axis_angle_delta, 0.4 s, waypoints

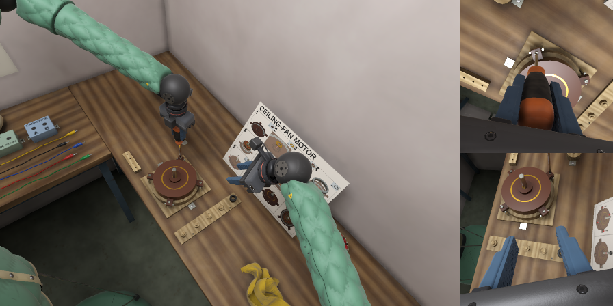R 690 49 1102, -22 62 -76, 94 35 1, 46. L 654 320 1026, 0 0 -100, 30 -95 0, 29. Base. Camera 370 -218 1801, 41 40 -82, 79 -60 10

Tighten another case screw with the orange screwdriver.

right position: 0.0 0.0 0.0; rotation: -0.23 0.86 -0.45 0.1
left position: 0.1 0.0 -0.2; rotation: 0.00 0.00 -1.00 50.6; gripper: 1.9
base: 0.0 0.0 0.0
